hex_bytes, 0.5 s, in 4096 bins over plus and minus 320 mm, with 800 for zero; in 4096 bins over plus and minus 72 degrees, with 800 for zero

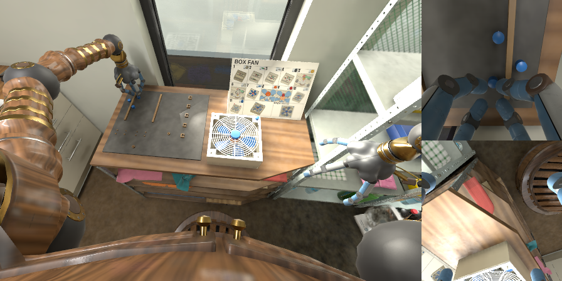R 449 607 222, -14 99 10, -98 -12 -16, 195, tips 0 -110 179, 109 0 179, 0 109 179, -109 0 179. L -439 754 762, 0 100 0, -77 0 -63, 24, tips 0 22 179, 22 0 179, 0 -22 178, -22 0 178. Base. Head 6 60. Camera 820, 0 87 49, 100 0 0

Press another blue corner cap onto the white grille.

7FE7FF8018008008000008008008008008008008008008008008008008038028D0800800800DF7800800800800800800800800800800800800800800800800800
